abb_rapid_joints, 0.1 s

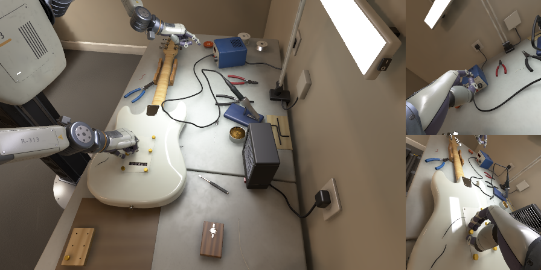R joints 114 35 -145 123 46 -13 48, 421 -85 82, 0 0 -100, 38 92 0, 17, tips 15 31 124, 23 63 125, 7 63 125, -10 41 66, -21 39 60. L joints 41 99 -73 135 4 -63 106, 430 465 137, 32 19 -93, -79 -48 -37, 0, tips 33 -78 94, 29 -110 121, 5 -40 64, -10 -37 59, -22 -37 54. Torso joints 640. Base. Camera 791 -405 716, -19 58 -79, 95 31 0
T_ROB_R: MoveAbsJ [113.7,35.3,-144.6,123.3,46.4,-12.6,48.4], vmax, fine, tool0;
T_ROB_R: g_MoveTo 16.9;
T_ROB_R: Set_thumb [14.9,30.9,124.2];
T_ROB_R: Set_index [23.3,63.0,125.1];
T_ROB_R: Set_middle [6.6,62.6,125.2];
T_ROB_R: Set_ring [-10.0,40.6,65.6];
T_ROB_R: Set_little [-21.5,39.3,59.6];
T_ROB_L: MoveAbsJ [41.0,98.5,-72.9,135.0,4.4,-63.4,106.4], vmax, fine, tool0;
T_ROB_L: g_MoveTo 0.0;
T_ROB_L: Set_thumb [33.0,-78.1,94.5];
T_ROB_L: Set_index [29.2,-110.4,121.0];
T_ROB_L: Set_middle [5.3,-40.4,64.0];
T_ROB_L: Set_ring [-10.0,-37.3,59.0];
T_ROB_L: Set_little [-21.9,-37.2,54.0];
Set_torso [640.2];
Set_base [0.0,0.0,0.0];

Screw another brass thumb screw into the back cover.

T_ROB_R: MoveAbsJ [115.6,32.6,-147.3,121.3,60.2,-7.1,32.5], vmax, fine, tool0;
T_ROB_R: g_MoveTo 17.2;
T_ROB_R: Set_thumb [14.7,31.0,124.0];
T_ROB_R: Set_index [23.3,62.9,125.1];
T_ROB_R: Set_middle [6.1,63.0,125.2];
T_ROB_R: Set_ring [-10.0,40.8,65.3];
T_ROB_R: Set_little [-21.1,39.1,59.8];
T_ROB_L: MoveAbsJ [41.0,98.6,-72.8,134.9,4.6,-63.2,106.3], vmax, fine, tool0;
T_ROB_L: Set_thumb [33.2,-78.3,94.8];
T_ROB_L: Set_index [29.1,-110.7,120.7];
T_ROB_L: Set_middle [5.3,-40.4,63.9];
T_ROB_L: Set_ring [-10.1,-37.4,58.8];
T_ROB_L: Set_little [-21.7,-37.0,54.4];
Set_base [0.1,-0.2,0.0];
